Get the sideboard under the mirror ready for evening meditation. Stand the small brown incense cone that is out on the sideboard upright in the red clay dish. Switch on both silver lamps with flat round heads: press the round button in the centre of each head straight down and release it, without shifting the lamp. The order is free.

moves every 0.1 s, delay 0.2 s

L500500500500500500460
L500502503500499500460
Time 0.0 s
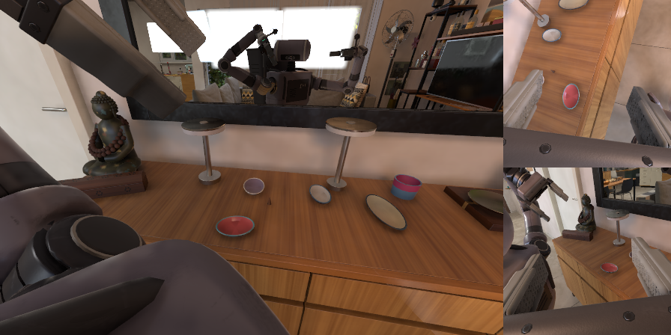C528 R571495257428507569569498572094e606552181 L483505305560573534498543410094e401511312

L499506507499499500460
L498513516498497500500
L497521526497494500500
L496527535497492500500
L496532540495489500500
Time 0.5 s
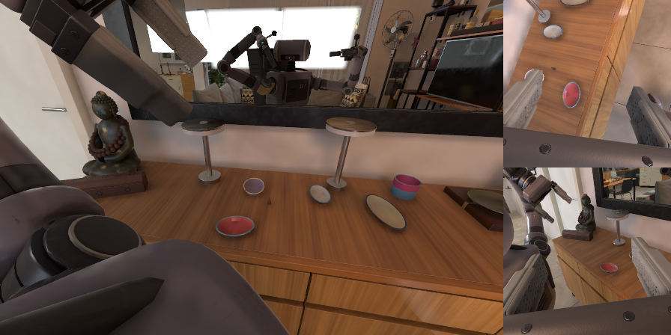C528 R571495257428507569569498572094e606552181 L483510312558574534502541409094e402516318

L497530537495489500466e511534528
L498524529496491501500e508526518
L498519523497491501500e507521514
L499519522497491500500e507521512
L500520522496491500500e497516500
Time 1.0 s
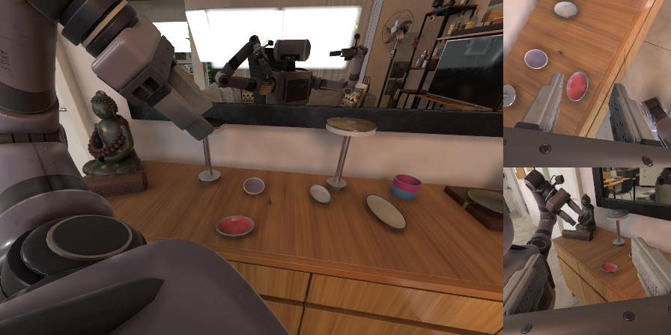C528 R571495257428507569569498572094e606552181 L482525329552576538518534407052e408533332

L501521523496491501500e483505483
L501521524495490501500e479497476
L503524526495488500500e484496480
L505529531494485500500
L507533534493484500500
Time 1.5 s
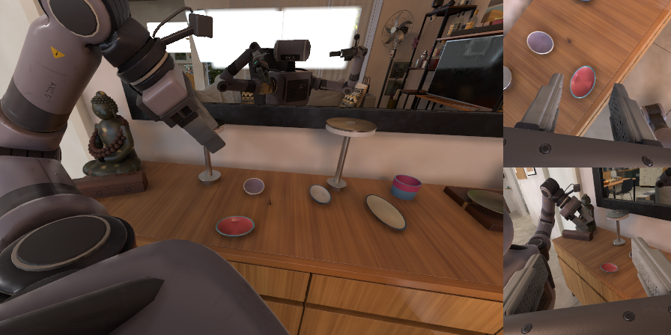C528 R571495257428507569569498572094e606552181 L483536342545580540534526410052e401536326

L509534534492483500500
L511534533492483500500
L513534532493483500500
L515535532493483500500
L517536531492483500500
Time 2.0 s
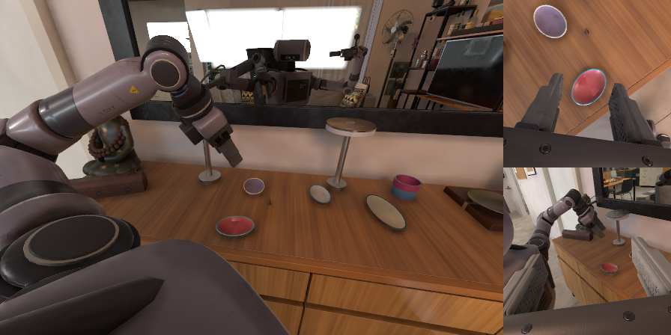C528 R571495257428507569569498572094e606552181 L489556361531586539562512423052e404534329

L520537531492483500500
L523538530493484500500
L525537529494485500500
L527537528494486500500
L528536525494488500500
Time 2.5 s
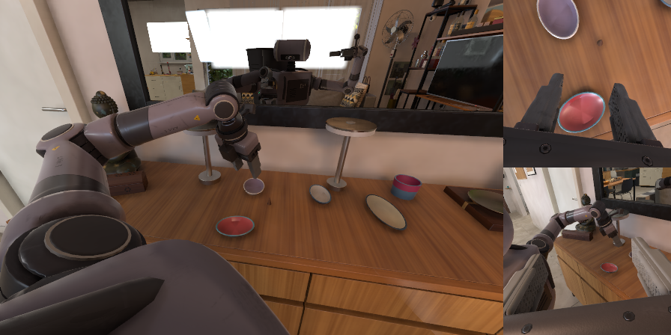C528 R571495257428507569569498572094e606552181 L501576377521592534582503443052e419542343

L527533521495490500500
L522526516497493501500
L515518511499495500500
L508510506
L503504503500499500500
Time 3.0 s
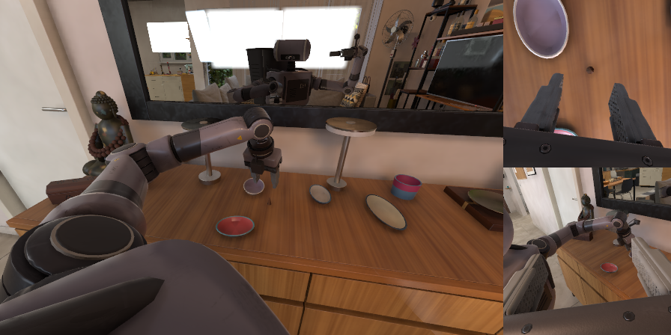C528 R571495257428507569569498572094e606552181 L513589385516594531589500454052e436554350

hold
L500500500
hold
L500503501500500500473
L502508502
L503517504
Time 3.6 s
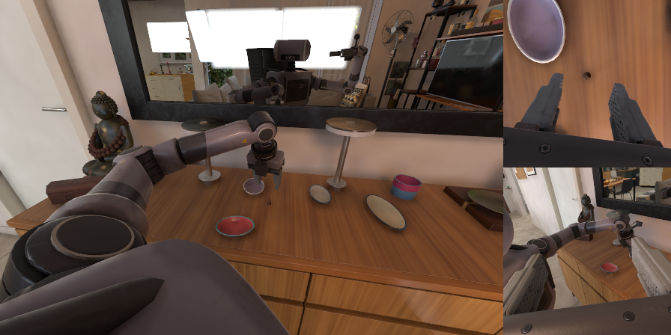C528 R571495257428507569569498572094e606552181 L514589386516594531589500455052e437554350

L505528506
L505533507
L503528506
L502519504
L501514503
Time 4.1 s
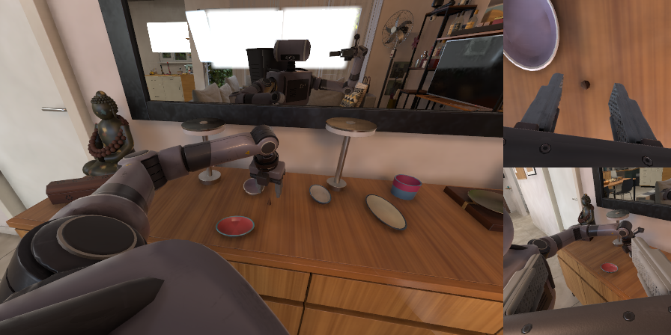C528 R571495257428507569569498572094e606552181 L516603389515594531589500455035e438558350

L501510502
hold
L500501500
hold
hold
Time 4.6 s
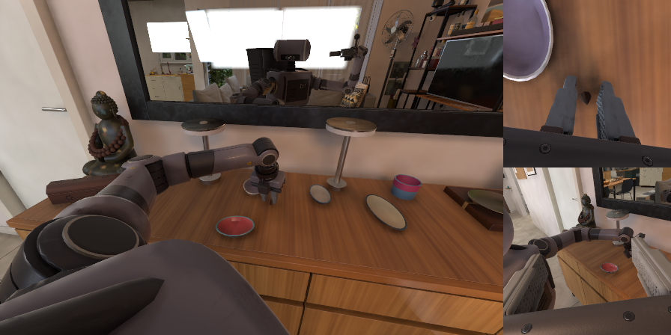C528 R571495257428507569569498572094e606552181 L516607390516594531589500454025e439560350

L500502499500500500497
L500504498
L500504498
hold
L500500500500500500497
hold
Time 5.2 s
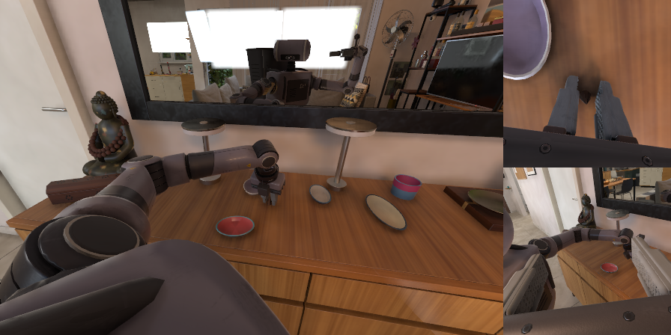C528 R571495257428507569569498572094e606552181 L516609389516594531589500454019e439560350

L500500500500500500497
hold
L500500500500500500497
hold
L500500500500500500497
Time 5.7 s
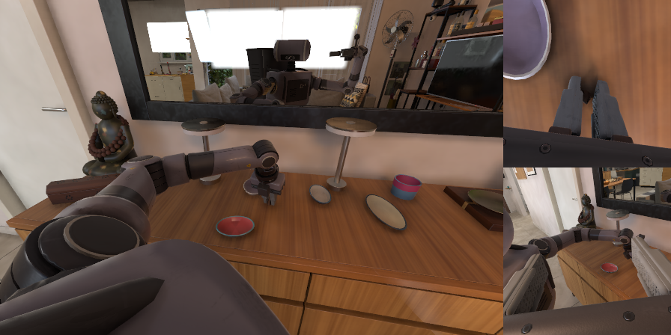C528 R571495257428507569569498572094e606552181 L516609389516594531589500454013e439560350

hold
L500500500500500500497
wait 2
L500499500
L500495500
L500489499500499500500
L497480497
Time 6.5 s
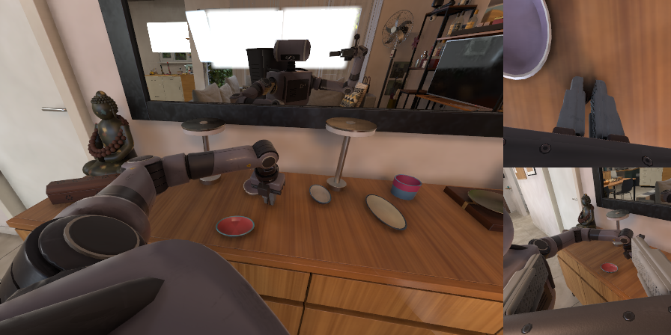C528 R571495257428507569569498572094e606552181 L516609389516594531589500454012e439560350

L493474492500498500500
L484474482500497500500
L476479472500496500500
L470486467500496500500
L469491466500496500500
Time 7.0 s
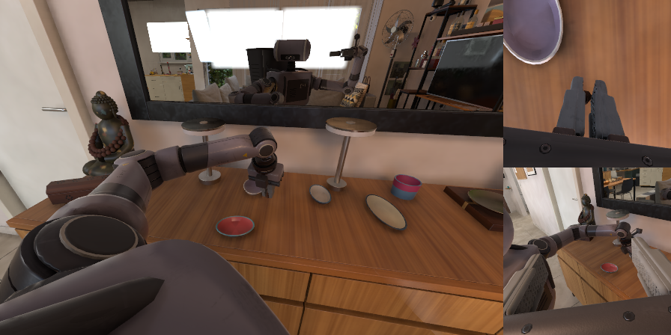C528 R571495257428507569569498572094e606552181 L511597383515594532591500458012e431553348

L468496465500496500500
L468499465500496500500
L472502469499497501500e473474480
L477503474499498501500e479481482
L484503482
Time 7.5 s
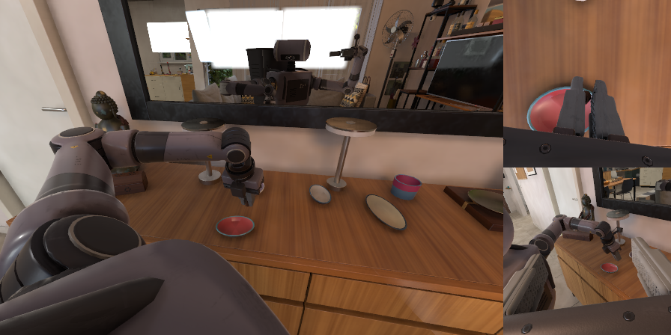C528 R571495257428507569569498572094e606552181 L493594364512594533594500465012e414537338

L490501489500499500500
L496501495
hold
hold
L500505502
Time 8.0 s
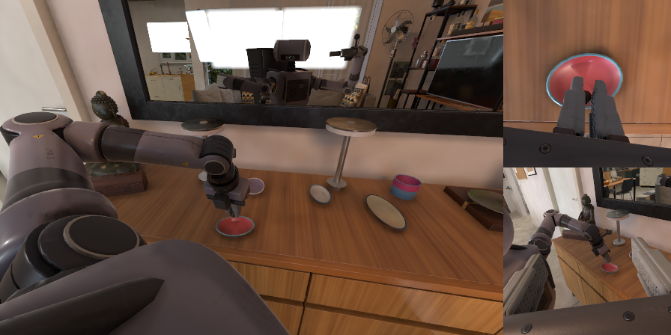C528 R571495257428507569569498572094e606552181 L488595358512594533594500467012e410533334

L501512504
L502520506
L502525507
L501523505
L500518502
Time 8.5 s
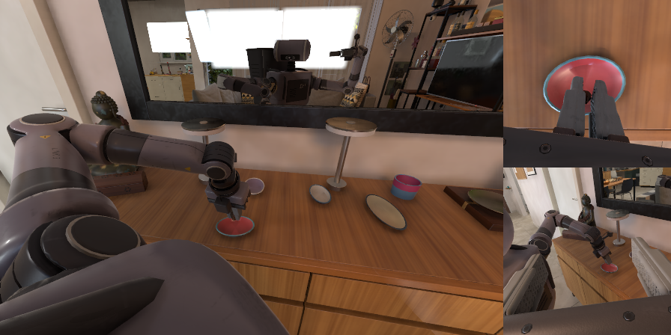C528 R571495257428507569569498572094e606552181 L488601360512594532594500467012e412534336

L500511500
L500507500
hold
hold
hold
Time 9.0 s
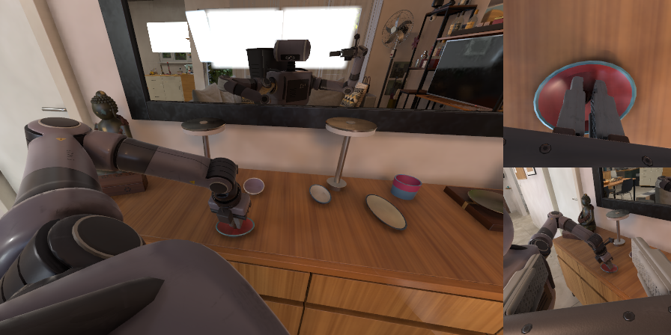C528 R571495257428507569569498572094e606552181 L488608361512594532594500467012e413536337

L500501500500500500516
hold
hold
hold
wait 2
L500496500
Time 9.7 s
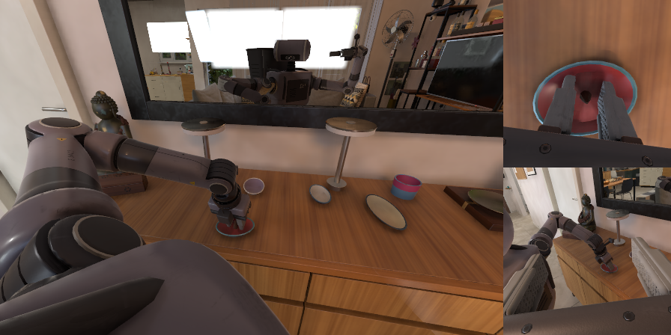C528 R571495257428507569569498572094e606552181 L488609361512594532594500467028e413536337

L500491500
L499481501
L498469505
L494460512500499500500
L490456521500497500500
L487456528500496500500
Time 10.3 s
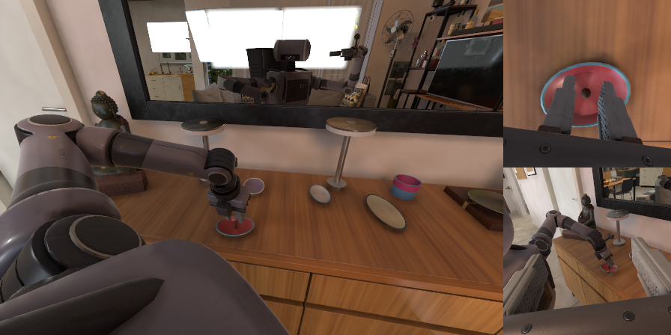C528 R571495257428507569569498572094e606552181 L487596363512594533594500467028e410533334

L486457530500495500500
L485457530501494500500
L485457529501494499500e503507504
L486457529501494499500
L486458530501494500500
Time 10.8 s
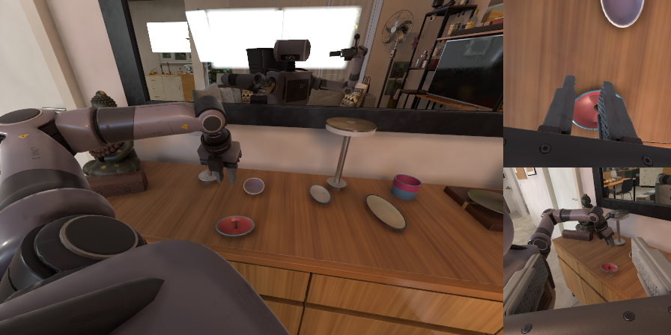C528 R571495257428507569569498572094e606552181 L480574378509593535597500475028e409532333

L485459531501493501500
L484460532501493500500
L486468527501494500500
L491482519500496500500e524515516
Re501500499 L494490514500497500500e513502508
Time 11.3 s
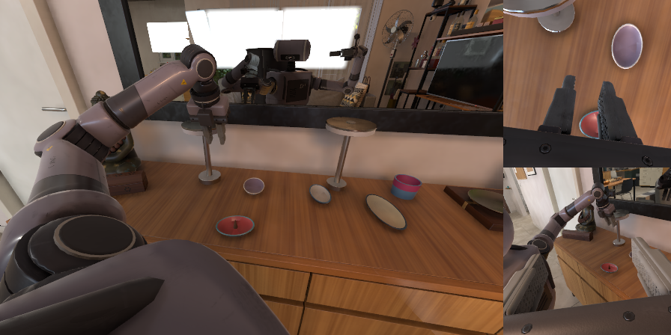C528 R571495257428507569569498572094e606552181 L472550396505593537599500488028e421542343

Re501500499 L494492513501497501500e506495503
Re501500500 L494491512e505494503
Re501500500 L495491512501498500500e506494503
Re501500500 L494491514501497500500e507493503
L489488526501496500500e515492506
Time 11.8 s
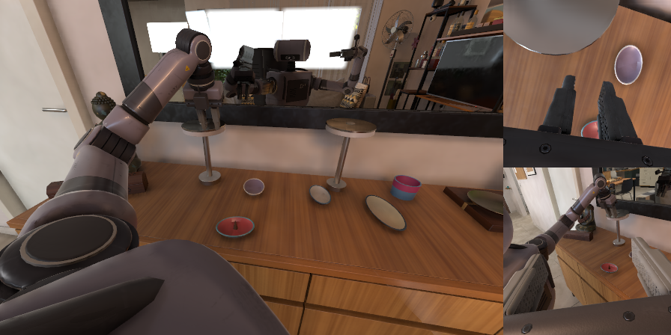C528 R571496257428507569569498572094e606552181 L469545403503593538600500493028e426541346

L482485538501495499500e522488509
L481489542501496499500e525487509
L482493539501497500500
L487498529501498500500
L492500518
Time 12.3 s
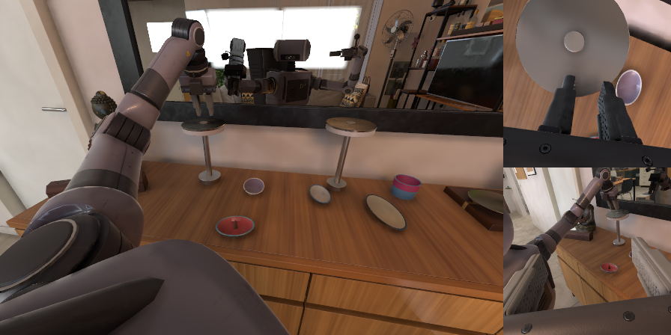C528 R571495257428507569569498572094e606552181 L461538420501592539600499500028e437535350

L496500509501499501500
L499500503
hold
hold
L499503504500500500472
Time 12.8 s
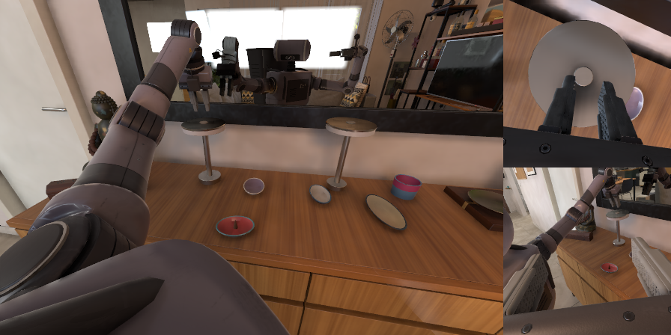C528 R571495257428507569569498572094e606552181 L458538426499592540600500502028e441532351

L498507509
L498513515
L498518516
L498518511
L499516505
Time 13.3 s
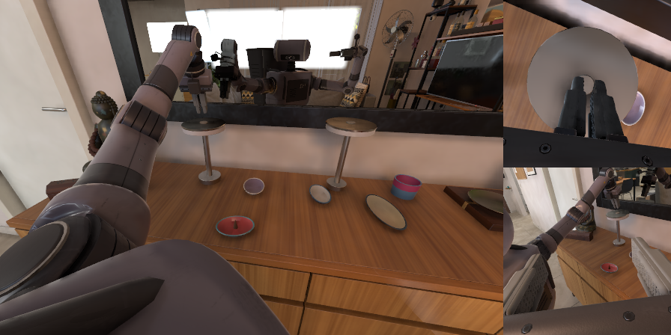C528 R571495257428507569569498572094e606552181 L457542431499592539600500501000e443532351

L499512501
L499509500
L500505500
hold
hold
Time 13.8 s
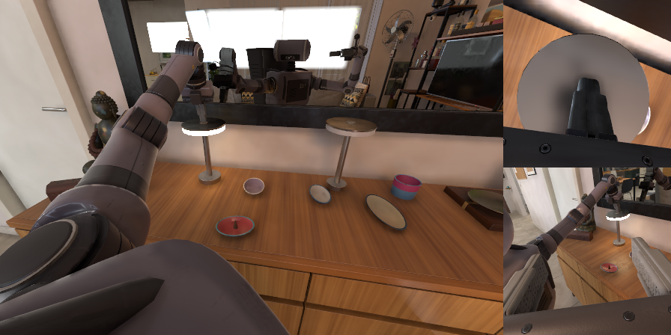C528 R571495257428507569569498572094e606552181 L457548433499592540600500501000e441535351

L500497500
L501490500
L507479498500501499500
L516473496501502499500
L532479494503503499500
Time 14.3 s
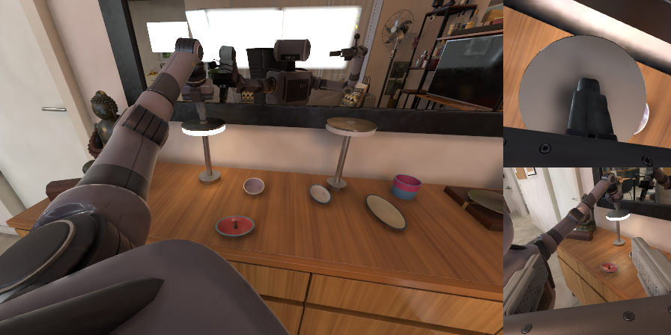C528 R571495257428507569569498572094e606552181 L459542433500592540600499500000e444532351

L545489492505505499500
L551496491506507499500
L552497491506508498500
L553497491507509497500
L553497491507510497500
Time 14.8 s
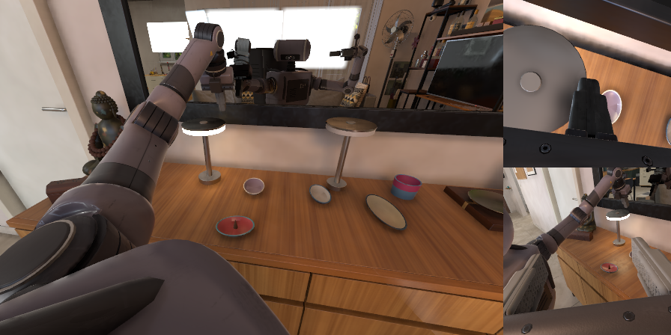C528 R571495257428507569569498572094e606552181 L484537428508587548599497489000e448533353

L553497491508511497500
L554496491508511496500
L553496490508511496500
L554497490509512497500
L554497490509512497500
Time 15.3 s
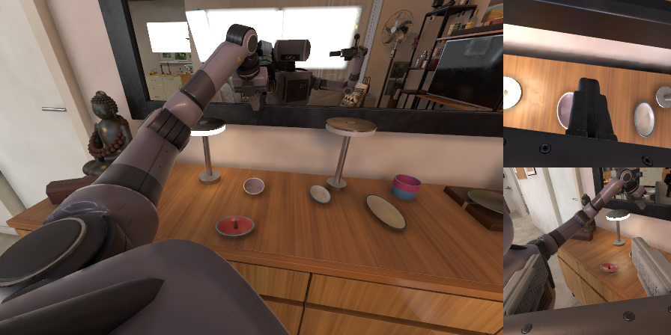C528 R571495257428507569569498572094e606552181 L510536422522579557595495470000e454536354

L553497491509511496500
L554497490508511496500
L554497490508511497500
L554496490508511497500
L553497490508510497500
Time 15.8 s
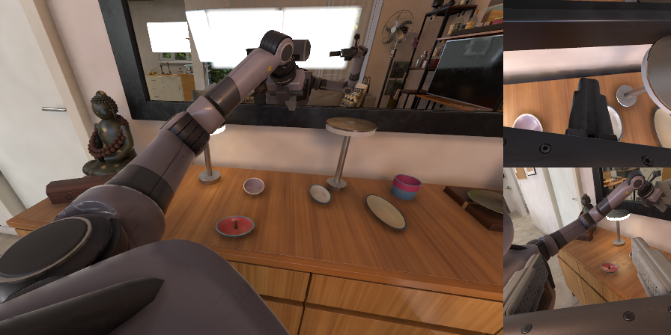C528 R571495257428507569569498572094e606552181 L540534416540568562586496449000e465538354

L553498489507509497500
L553498489506508498500
L548497490505507498500
L540497491504505498500
L528498494503503498500
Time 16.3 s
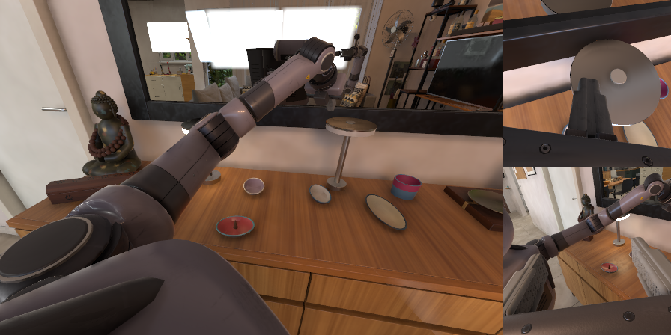C528 R571495257428507569569498572094e606552181 L570532409553558562576499435000e482537350

L517499496502502499500
L507500498
hold
L500500500
hold
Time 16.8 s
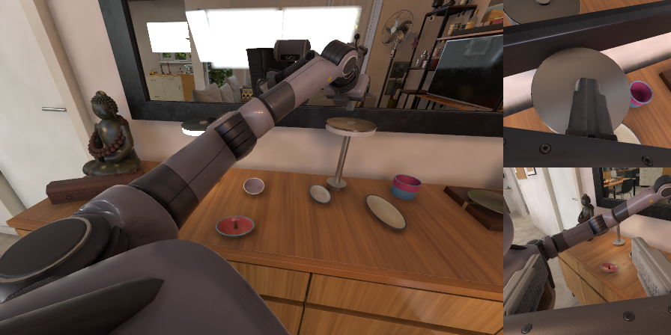C528 R571495257428507569569498572094e606552181 L576532408555556562574500433000e488536348

L500500501
L502501503
L506504506
L511508512
L514512516
L513515514
L510516510
